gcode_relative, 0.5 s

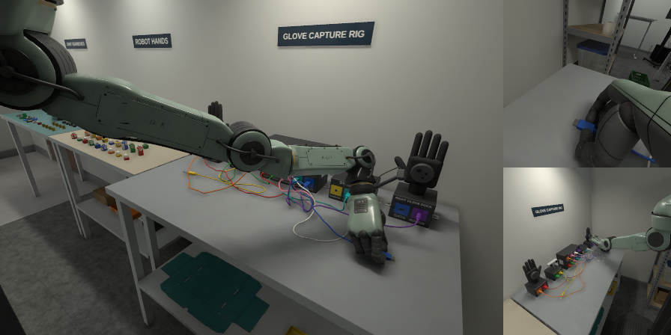R 537 -534 -3, 2 -43 -90, -100 -7 1, 4, tips 23 38 127, 24 70 130, 8 52 82, -14 49 73. Base. Camera -70 -559 467, 74 53 -40, 59 -81 1

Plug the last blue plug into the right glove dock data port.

G91 G1 X3.4 Y1.8 Z15.5 A0.0 B-0.8 C5.9 S0.0
M100 (thumb) 0.8 10.8 -4.7
M100 (index) 2.1 -10.7 -5.1
M100 (middle) 0.0 1.1 -4.3
M100 (ring) 0.0 1.6 -3.8
